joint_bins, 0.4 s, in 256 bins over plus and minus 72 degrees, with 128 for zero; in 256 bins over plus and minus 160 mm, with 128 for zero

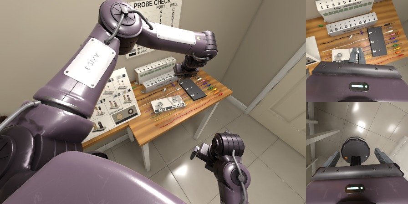R joints -2 1 -29 117 0 -115 30, 371 -57 90, 0 0 -100, 0 -100 0, 110. L joints 109 16 -127 68 -69 -5 4, 685 234 224, 41 38 -83, 68 -74 0, 5. Torso joints 788. Base. Head 33 49. Camera 121 43 676, 54 36 -76, 55 -84 0

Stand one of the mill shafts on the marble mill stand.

128 128 128 128 128 128 128 255 113 124 129 124 130 119 139 1 129 128 128 128 128 128
